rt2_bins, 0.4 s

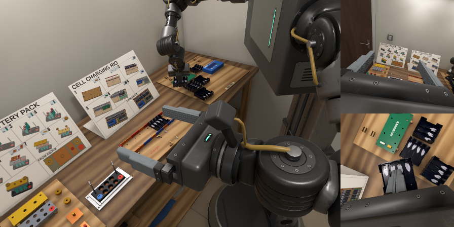R 392 -413 109, -2 -44 -90, -100 5 0, 0. L 433 399 505, 85 -52 -7, -52 -85 -5, 110. Base. Camera 370 667 759, 7 -77 -63, -99 -1 -10

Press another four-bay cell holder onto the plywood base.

0 152 170 126 128 127 187 255 128 128 128 128 128 128 0 128 128 128
